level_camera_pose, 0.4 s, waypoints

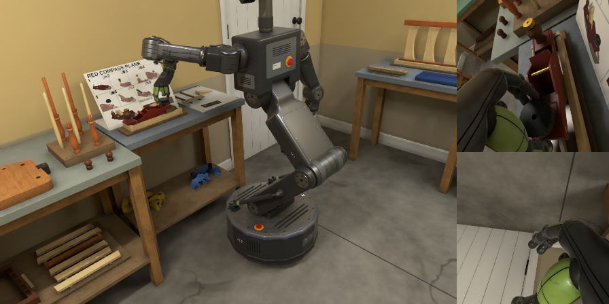R 302 1009 1934, -11 -4 99, -20 98 2, 70, tips 15 5 124, 24 89 125, 6 90 126, -10 40 66, -22 39 60. L -373 576 1675, 0 100 -1, 50 1 87, 57, tips 15 -11 124, 24 -83 126, 6 -83 126, -10 -40 66, -21 -39 60. Base. Camera 1443, -3 48 88, 100 7 0
R576752733489496599480598502070t500500500i500500500m500500500r500500500l500500500 L407644669500600499550501587057t500500500i500500500m500500500r500500500l500500500 B500500500

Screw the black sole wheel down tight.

L407644669500600499551501586046t500493500i500505500m500503500
